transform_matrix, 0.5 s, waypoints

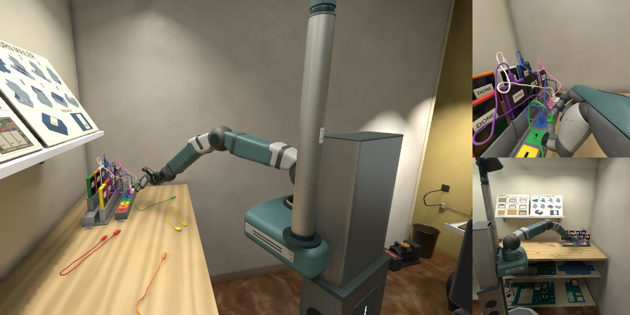R 830 341 94, 35 69 -63, 92 -37 10, 4, tips 14 32 107, 18 59 108, 7 45 63. Base. Camera -363 604 501, 78 -59 -20, -60 -80 3
matrix: 0.167 0.922 0.350 0.830 0.618 -0.374 0.691 0.341 0.768 0.101 -0.633 0.094; gripper: 0.004; thumb: 0.014 0.032 0.107; index: 0.018 0.059 0.108; middle: 0.007 0.045 0.063
base: 0.000 0.000 0.000

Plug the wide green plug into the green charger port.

matrix: 0.208 0.911 0.356 0.850 0.509 -0.411 0.756 0.380 0.835 0.024 -0.550 0.065; gripper: 0.000; thumb: 0.016 0.041 0.102; index: 0.020 0.048 0.102
